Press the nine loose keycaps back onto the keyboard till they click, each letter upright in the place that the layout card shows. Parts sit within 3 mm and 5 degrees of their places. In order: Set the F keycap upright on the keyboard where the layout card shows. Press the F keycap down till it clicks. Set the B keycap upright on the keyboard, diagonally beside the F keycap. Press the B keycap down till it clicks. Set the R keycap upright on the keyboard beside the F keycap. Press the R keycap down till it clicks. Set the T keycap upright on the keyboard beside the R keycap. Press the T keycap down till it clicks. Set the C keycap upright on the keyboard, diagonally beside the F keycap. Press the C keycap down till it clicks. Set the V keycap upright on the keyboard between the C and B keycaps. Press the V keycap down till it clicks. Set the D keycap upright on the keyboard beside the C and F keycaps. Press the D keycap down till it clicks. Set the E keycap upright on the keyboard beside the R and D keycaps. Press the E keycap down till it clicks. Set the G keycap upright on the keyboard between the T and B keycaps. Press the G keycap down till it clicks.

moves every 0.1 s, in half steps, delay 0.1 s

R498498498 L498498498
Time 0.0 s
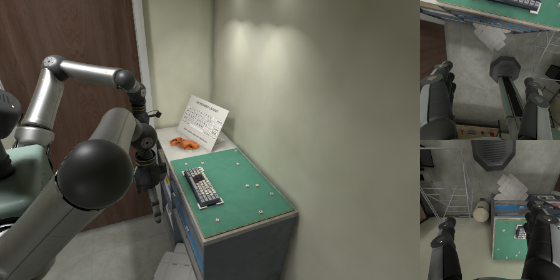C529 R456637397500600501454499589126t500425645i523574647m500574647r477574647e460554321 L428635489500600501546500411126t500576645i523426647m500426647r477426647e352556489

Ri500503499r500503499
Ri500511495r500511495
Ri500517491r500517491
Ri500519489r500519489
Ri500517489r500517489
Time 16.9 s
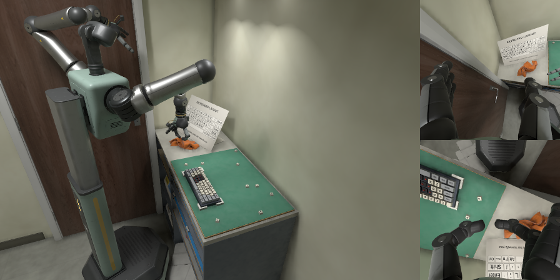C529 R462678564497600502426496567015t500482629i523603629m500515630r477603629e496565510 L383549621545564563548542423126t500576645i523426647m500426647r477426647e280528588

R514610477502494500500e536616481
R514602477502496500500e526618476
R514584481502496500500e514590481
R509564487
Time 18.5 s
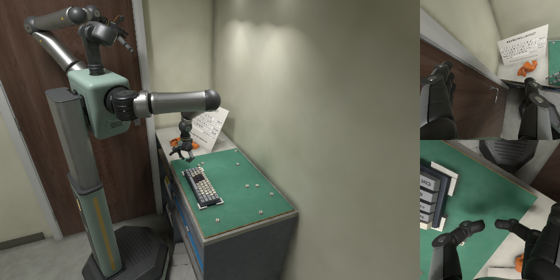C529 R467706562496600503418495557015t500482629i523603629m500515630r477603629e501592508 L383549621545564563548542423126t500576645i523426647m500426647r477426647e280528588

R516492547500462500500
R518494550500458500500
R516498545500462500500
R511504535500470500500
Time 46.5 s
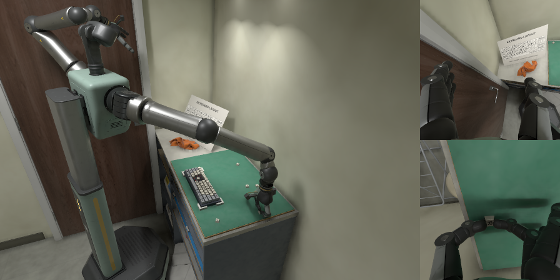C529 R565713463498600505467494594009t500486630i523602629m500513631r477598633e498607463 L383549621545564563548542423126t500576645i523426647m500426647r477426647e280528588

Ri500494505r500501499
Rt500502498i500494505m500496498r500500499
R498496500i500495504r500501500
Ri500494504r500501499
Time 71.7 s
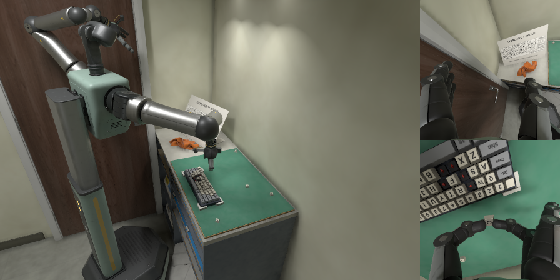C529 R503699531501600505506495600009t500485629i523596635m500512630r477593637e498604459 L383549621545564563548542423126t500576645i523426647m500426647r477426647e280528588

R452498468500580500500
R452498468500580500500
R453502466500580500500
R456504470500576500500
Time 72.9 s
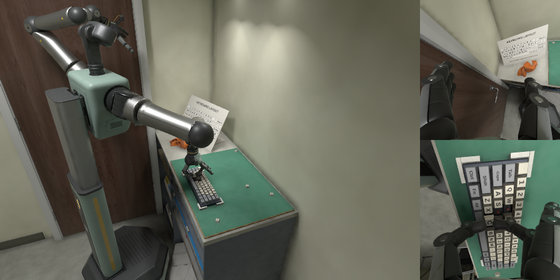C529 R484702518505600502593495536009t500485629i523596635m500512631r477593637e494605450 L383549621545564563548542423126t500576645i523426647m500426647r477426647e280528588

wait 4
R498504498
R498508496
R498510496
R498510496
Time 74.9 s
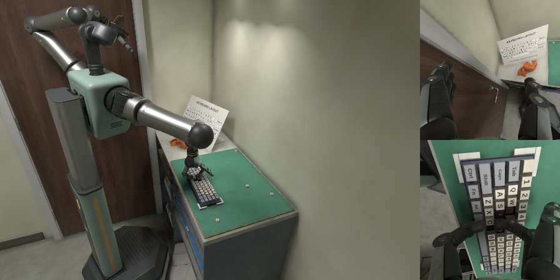C529 R484706518505600502593495536013t500484628i523597634m500514631r477598633e494606450 L383549621545564563548542423126t500576645i523426647m500426647r477426647e280528588

Rr500504497
Rt500500501i500504496r500502498
hold
Ri500503497
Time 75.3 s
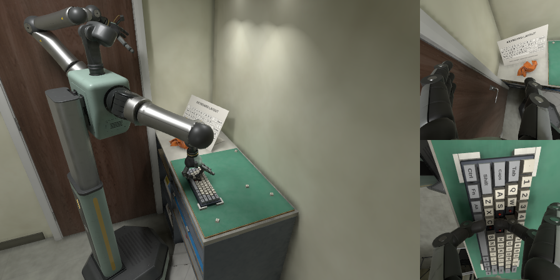C529 R484705518505600502593495536013t500484629i523600632m500514631r477601631e494606450 L383549621545564563548542423126t500576645i523426647m500426647r477426647e280528588

Ri500503498r500503497
R502496500
R504492500t500502500m500498500r500503497
R504494500t500505500m500494500r500503497
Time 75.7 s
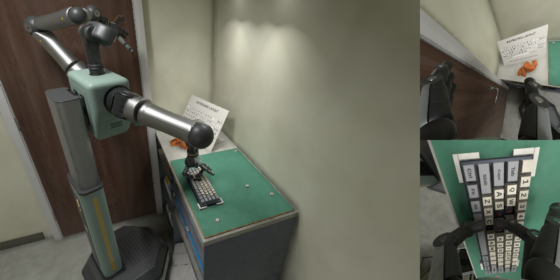C529 R484705518505600502593495536012t500484629i523602630m500514631r477600632e494606450 L383549621545564563548542423126t500576645i523426647m500426647r477426647e280528588

Ri500501499
Rt500505500m500494500
Rt500504500m500494500
Rt500504500
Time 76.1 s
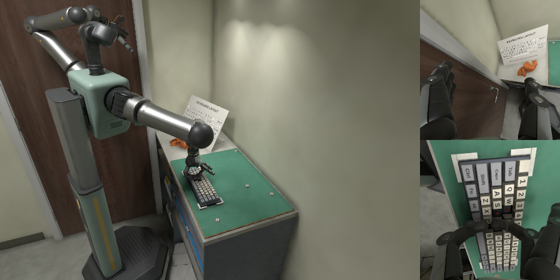C529 R485705518505600502593495536001t500489629i523602629m500507631r477599632e494606450 L383549621545564563548542423126t500576645i523426647m500426647r477426647e280528588

Rt500504500
R498504500t500504499m500498499
R498510498t500501498i500498502m500495497r500502498
R498514498t500501498i500494505r500500499
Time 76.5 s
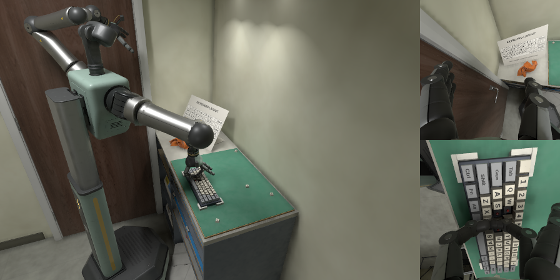C529 R485705518505600502593495536000t500492629i523602629m500506631r477599632e494606450 L383549621545564563548542423126t500576645i523426647m500426647r477426647e280528588

R498516498r500499501
R498520498i500495504r500499501
R500524496i500495504
R498522496i500495504
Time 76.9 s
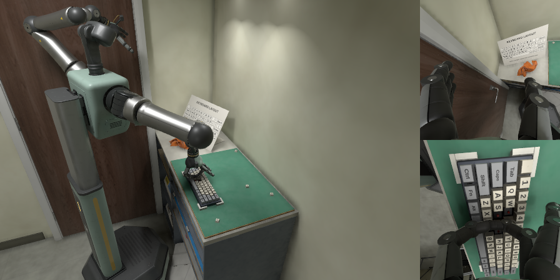C529 R485707518505600502593494536000t500492626i523596634m500505628r477597634e494607451 L382549621545564563548542423126t500576645i523426647m500426647r477426647e280528588

hold
hold
R500500496
R506480496500498500500i500500499r500499500
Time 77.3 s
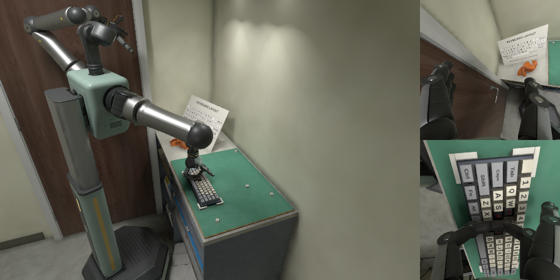C529 R485706518505600502593495536000t500491627i523592637m500505629r477597634e494607450 L383549621545564563548542423126t500576645i523426647m500426647r477426647e280528588

R531464494500484500500t500499502i500503498m500500501r500501499
R559456493500468500500t500495501i500508494m500507500r500504496
R581468490500456500500t500492501i500510492m500511500r500507494
R597482490500448500500m500510500
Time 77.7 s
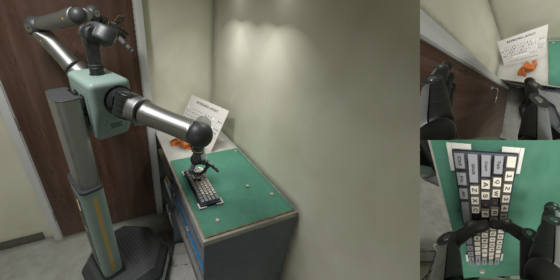C529 R496699516504600503583495555004t500487629i523599633m500509630r477599632e492603446 L383549621545564563548542423126t500576645i523426647m500426647r477426647e281528588

R601494490500444500500t500495500
R603500488500444500500i500504497
R601504488500444500500
R599508490500444500500e514496525
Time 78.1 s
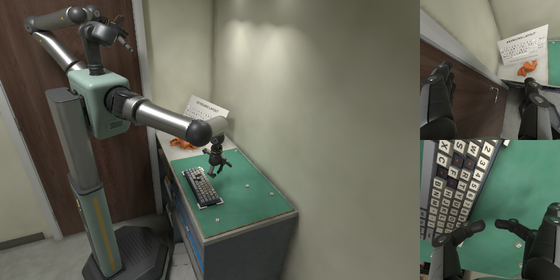C529 R519699514502600505554495584015t500483629i523602630m500516631r477602629e493602448 L383549621545564563548542423126t500576645i523426647m500426647r477426647e280528588

R599510490500444498500i500501499
R599510488500446498500
R597514488500446498500
R591516489498450498500
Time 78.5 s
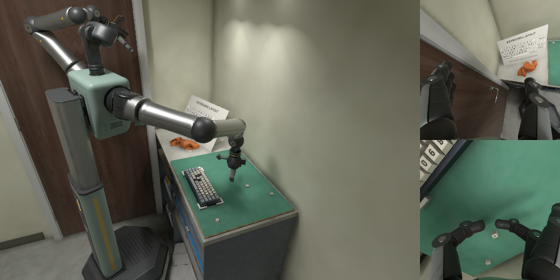C529 R541701512500600506515494599016t500482629i523603629m500516631r477602629e497602456 L383549621545564563548542423126t500576645i523426647m500426647r477426647e281528588

R577518490498458498500
R557516492500468498500
R535512493500480498500
R516508495500490498500
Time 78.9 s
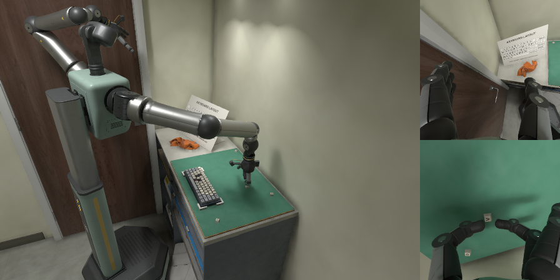C529 R554705511499600506491494599016t500482629i523603629m500516631r477602629e500605467 L383549621545564563548542423126t500576645i523426647m500426647r477426647e280528588

R504504498
hold
hold
hold
hold
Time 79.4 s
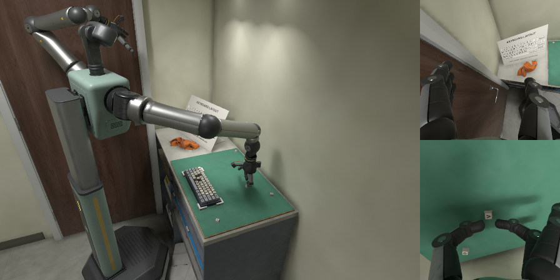C529 R555706511500600506489494599016t500482629i523603629m500516631r477602629e500605468 L383549621545564563548542423126t500576645i523426647m500426647r477426647e280528588

R500510500498502500500
R500520498
R500522498500502500500
R500522500
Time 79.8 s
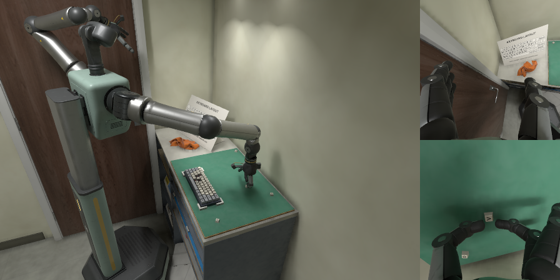C529 R555710510499600505491495599016t500482629i523603629m500516631r477602629e500607470 L383549621545564563548542423126t500576645i523426647m500426647r477426647e280528588

R498516500
R498508500
R498504498
R498502500t500502500m500498500
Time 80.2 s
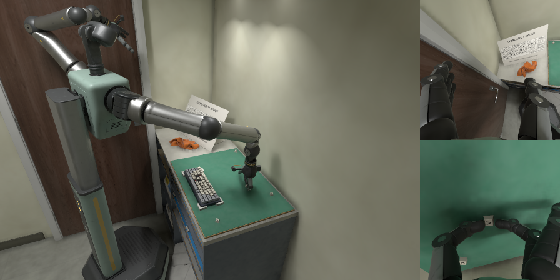C529 R555713511500600505491495599016t500482629i523603629m500516631r477602629e500608471 L383549621545564563548542423126t500576645i523426647m500426647r477426647e280528588

R500500500t500505500m500495500
R500498500m500495500
Rt500504500m500495500
Rt500500499i500499501m500498498
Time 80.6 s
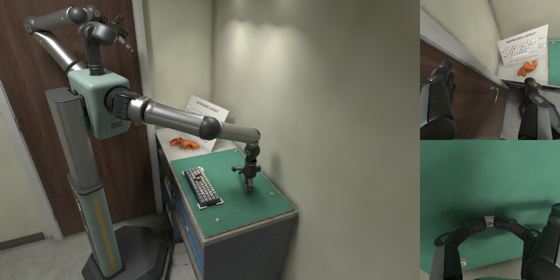C529 R556713511500600505491495599010t500485629i523603629m500513632r477602629e500608471 L383549621545564563548542423126t500576645i523426647m500426647r477426647e280528588

Ri500495504m500496497r500496504
Ri500494505m500497497r500494505
Rt500503499i500494505m500496499
Ri500494505r500496503
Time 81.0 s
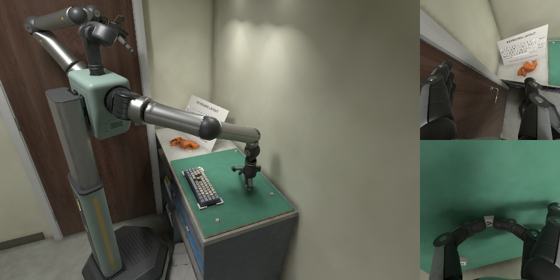C529 R556713511500600505491495599010t500484629i523598633m500512630r477597634e500608471 L383549621545564563548542423126t500576645i523426647m500426647r477426647e280528588

R498496500i500494504m500497500r500495503
R498496500t500503499i500496503r500495504
R498494500
R498492500i500498501
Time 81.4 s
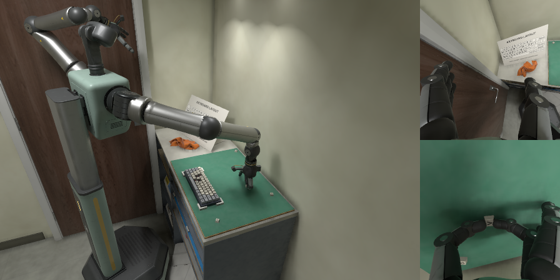C529 R556712511500600505491495599009t500485629i523593637m500512631r477593637e500608471 L383549621545564563548542423126t500576645i523426647m500426647r477426647e280528588

R498492498
R492488499500496500500r500501499
R484484501500488500500t500502499m500497498
R468482501500476500500r500501499
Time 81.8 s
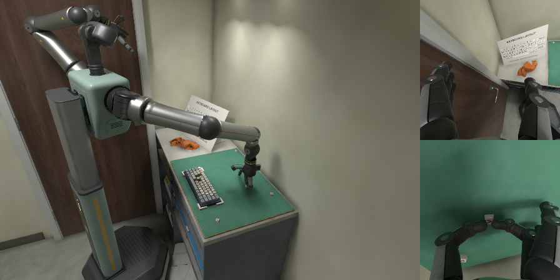C529 R554710511499600505487495599005t500487628i523590638m500509630r477592638e500607469 L383549621545564563548542423126t500576645i523426647m500426647r477426647e280528588

R452482500500466500500t500500501i500512491m500500501r500511492
R464486499500476500500t500504501m500497502
hold
Rt500505500m500495500
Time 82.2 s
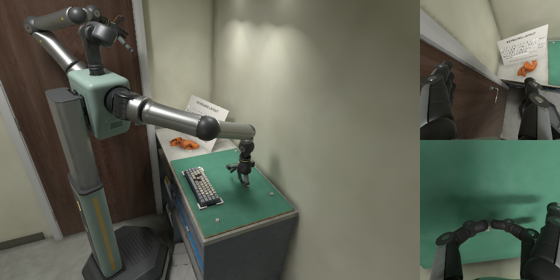C529 R548707511499600505470495595000t500489629i523601630m500507631r477601630e499605463 L383549621545564563548542423126t500576645i523426647m500426647r477426647e280528588

Rt500505500
R500498500500502500500t500499499m500500499
R504492498500510500500t500496499m500503499
R510488499500520500500t500493500m500507499
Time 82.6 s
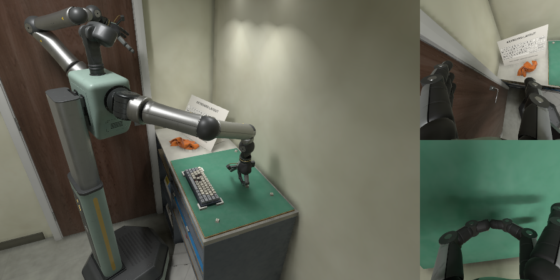C529 R549707511499600505473495596000t500490629i523602629m500507631r477602629e499605464 L383549621545564563548542423126t500576645i523426647m500426647r477426647e281528588

R520484500500536500500t500492500m500509500
R528484502500546498500
R530490502500546498500
R524498500500540500500
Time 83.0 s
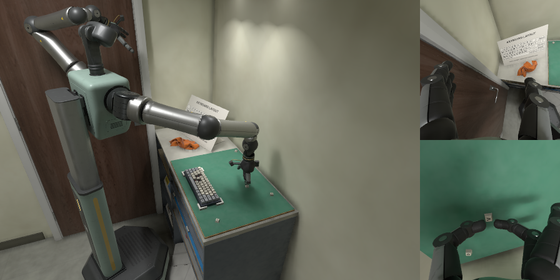C529 R554704511501600505504495600014t500483629i523602629m500515631r477602629e500605467 L383549621545564563548542423126t500576645i523426647m500426647r477426647e281528588

R512506499500524500500
R504508500500512500500
R500504498
hold
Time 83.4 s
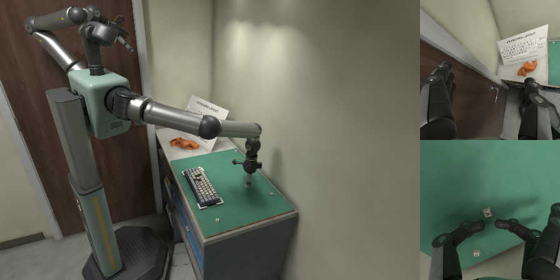C529 R556706511500600505516495599015t500482629i523602629m500516631r477602629e500607469 L383549621545564563548542423126t500576645i523426647m500426647r477426647e280528588

hold
hold
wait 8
R496500500500488498500
R494504500500476498500
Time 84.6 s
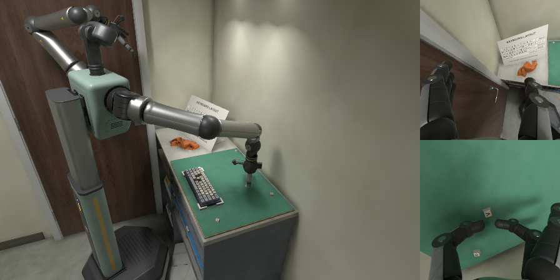C529 R556706511501600505512495599015t500482629i523602629m500516631r477602629e500607469 L383549621545564563548542423126t500576645i523426647m500426647r477426647e280528588

R492510499500472500500
R492516499500472500500
R494520500500480500500
R496518500500490500500
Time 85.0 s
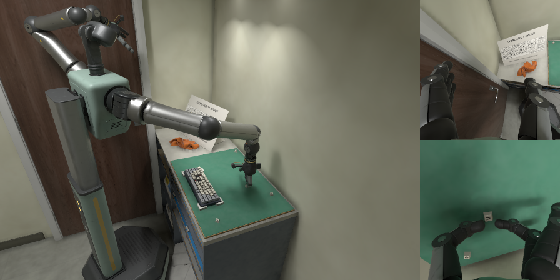C529 R555710511500600505494495600015t500482629i523602629m500516631r477602629e500608469 L383549621545564563548542423126t500576645i523426647m500426647r477426647e280528588

R498512500
R498508500
R498504498
R498502498t500503500m500498500
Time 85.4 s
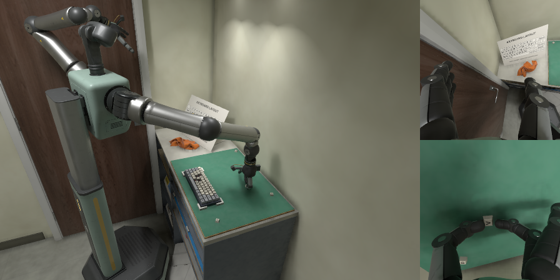C529 R555712511500600505492495600015t500482629i523602629m500516631r477602629e500609470 L383549621545564563548542423126t500576645i523426647m500426647r477426647e280528588

R500500500t500506500m500495500
R500498500m500495500
Rm500495500
Rt500500499m500497498
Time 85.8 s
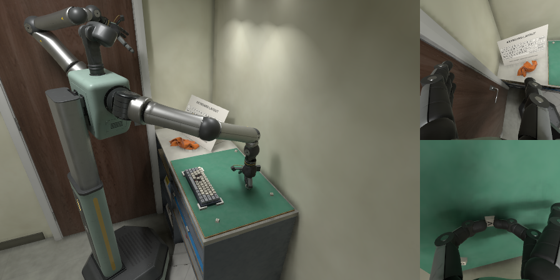C529 R555712511500600505492495600010t500486630i523602629m500513632r477602629e500609471 L383549621545564563548542423126t500576645i523426647m500426647r477426647e280528588

Rt500500498i500496503m500496497r500496503
Ri500494505r500495504
Rt500502498r500495504
R498498500i500495504m500497499r500496503
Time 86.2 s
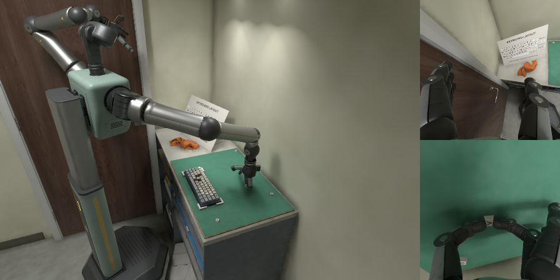C529 R555712511500600505492495600009t500485629i523597634m500512630r477598633e500609471 L383549621545564563548542423126t500576645i523426647m500426647r477426647e280528588

R498496500i500495504r500496503
R498494500i500495504r500496503
R500494500
R500492500r500497503
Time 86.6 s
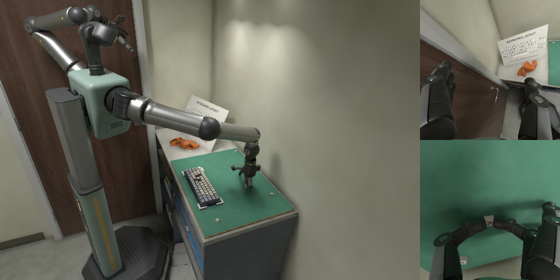C529 R556712511500600505492495600009t500485628i523592637m500512631r477594635e500609470 L383549621545564563548542423126t500576645i523426647m500426647r477426647e280528588

R496490500500498500500
R490488499500494500500r500497502
R482486499500488500500
R468484499500478500500
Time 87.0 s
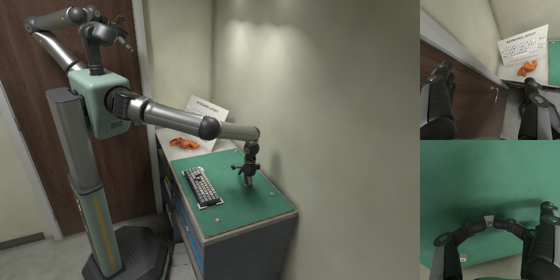C529 R554710511500600505487495599009t500485628i523592638m500512631r477591638e500607468 L383549621545564563548542423126t500576645i523426647m500426647r477426647e280528588

R450480500500464500500
R432478503502450502500
R417478503502440502500e490476455
R411478503500436502500
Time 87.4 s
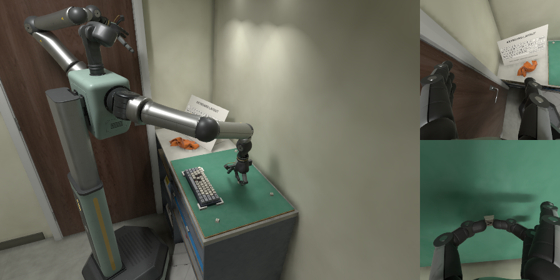C529 R540705512498600505453495588009t500485628i523592638m500512631r477591638e498603458 L383549621545564563548542423126t500576645i523426647m500426647r477426647e281528588

R411480503500434502500
R409484503500434502500
R412486501500436502500
R412486501500434502500
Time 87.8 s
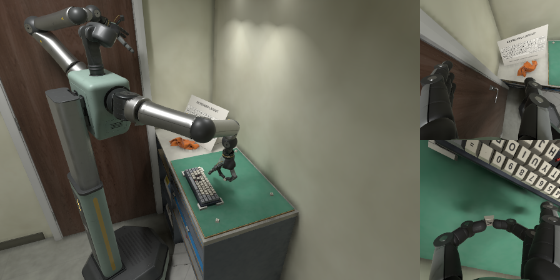C529 R521702512496600503416495555009t500485628i523592638m500512631r477591638e494601450 L383549621545564563548542423126t500576645i523426647m500426647r477426647e281528588

R411486503500434502500
R411488503500434502500
R409492503500434502500
R415496503500438502500
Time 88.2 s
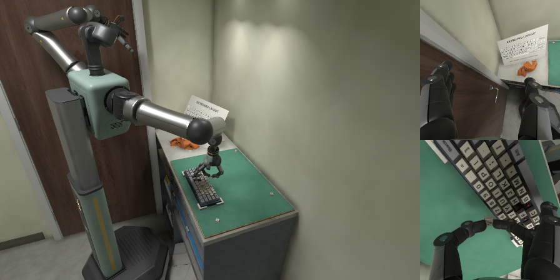C529 R502700513495600500400495507009t500485628i523592638m500512631r477591638e493600447 L383549621545564563548542423126t500576645i523426647m500426647r477426647e281528588

R418500501500438502500
R432504501500450502500e504500506
R448508502502464500500e503498508
R470512502502478500500
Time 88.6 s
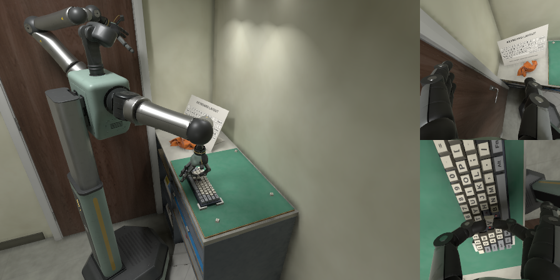C529 R487701513496600499405496469009t500485628i523592638m500512631r477591638e493600448 L383549621545564563548542423126t500576645i523426647m500426647r477426647e281528588

R486512499500490502500
R494506500500496500500
R498502500
hold
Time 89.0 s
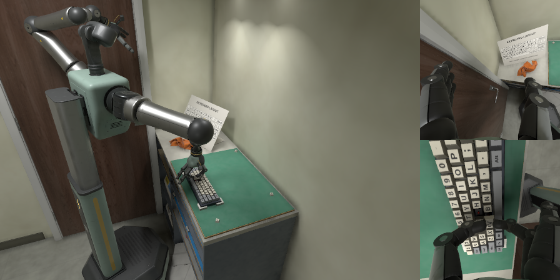C529 R485702513496600498407496464009t500485628i523592638m500512631r477591638e493601448 L383549621545564563548542423126t500576645i523426647m500426647r477426647e281528588

hold
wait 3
R500502498
R500506498
R500510500
